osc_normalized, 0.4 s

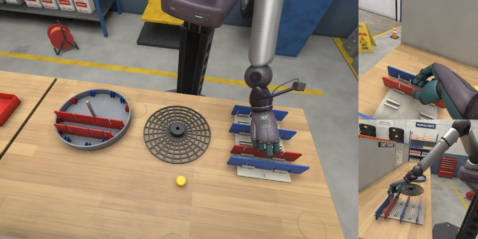R 488 514 84, -8 40 -91, 95 32 6, 14, tips 15 32 124, 24 61 126, 6 61 126, -10 40 66, -21 39 60. Base. Camera 893 352 630, -54 -22 -82, -45 89 5

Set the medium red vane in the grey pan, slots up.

[0.004, -0.001, -0.109, 0.000, 0.000, 0.000, 1.00, 0.002, 0.021, 0.001, 0.001, -0.038, 0.001, 0.000, -0.037, 0.001, 0.000, 0.000, 0.000, 0.000, 0.000, 0.000, 0.000, 0.000, 0.000]
